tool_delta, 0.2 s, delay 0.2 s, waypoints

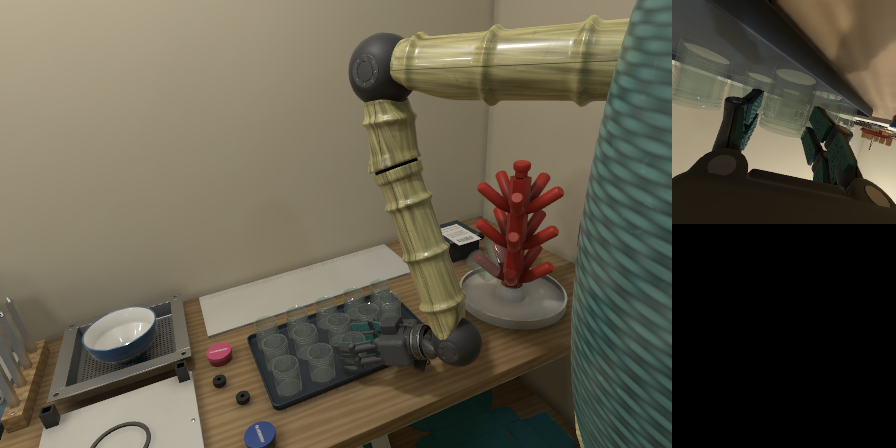R -22 611 726, -81 34 48, -51 0 -86, 62. Camera 673, -4 42 91, 100 9 0

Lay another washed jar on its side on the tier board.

R507500502500500500500
